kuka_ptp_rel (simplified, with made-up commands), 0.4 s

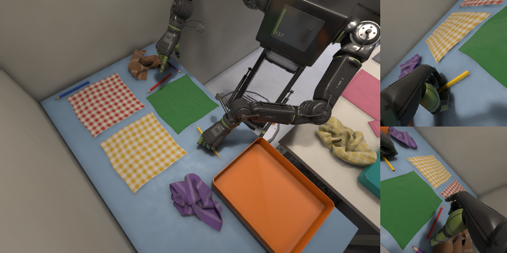R joints -18 133 -8 119 75 -19 60, 447 -373 141, 0 0 -100, 100 0 0, 72, tips 15 -12 123, 15 106 124, 6 43 74, -10 40 66, -21 39 60. L joints 60 6 -65 69 33 -66 37, 595 -46 3, -1 0 -100, -93 36 1, 12, tips 17 -28 106, 17 -66 107, 6 -43 75, -10 -40 66, -22 -39 60. Torso joints 350. Base. Camera 961 68 830, -40 -24 -88, -59 81 5

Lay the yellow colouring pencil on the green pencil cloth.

R: GRIP(71.7)
L: PTP_REL {A1 -0.30, A2 -0.19, A3 -0.11, A4 -0.52, A5 -0.26, A6 0.54, A7 -0.05}
L: GRIP(12.4)
